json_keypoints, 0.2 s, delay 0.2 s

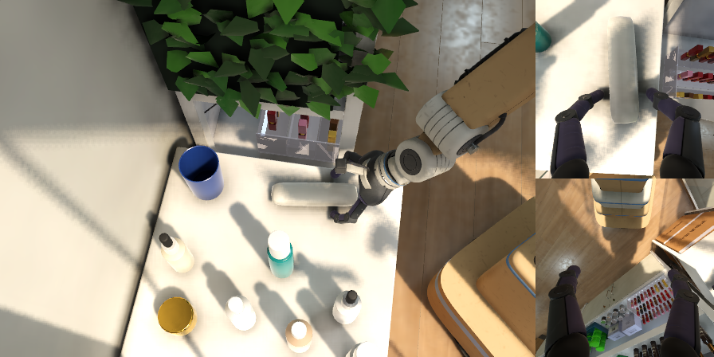R 283 23 247, 0 0 -100, 0 100 0, 126, tips 0 -74 146, 0 74 147. L 434 475 21, 36 36 -86, 79 -61 8, 62, tips 0 40 146, 0 -39 147. Camera 175 746 962, 35 -18 -92, -57 -82 -6
{"right": {"points": [283.4, 23.6, 366.7, 283.0, -49.7, 246.8, 283.1, 96.4, 246.5], "thumb": [0.0, -74.4, 146.1], "index": [0.0, 73.6, 146.7]}, "left": {"points": [389.9, 432.3, 123.8, 465.9, 450.5, 24.0, 401.2, 500.2, 17.3], "thumb": [0.0, 39.8, 145.8], "index": [0.0, -38.7, 146.9]}}

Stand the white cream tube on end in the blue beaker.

{"right": {"points": [283.2, 23.6, 366.6, 282.9, -49.6, 246.7, 283.1, 96.5, 246.5]}, "left": {"points": [389.4, 432.1, 123.7, 461.6, 453.4, 23.5, 404.6, 497.1, 17.6], "thumb": [0.0, 34.8, 145.8], "index": [0.0, -33.7, 145.9]}}
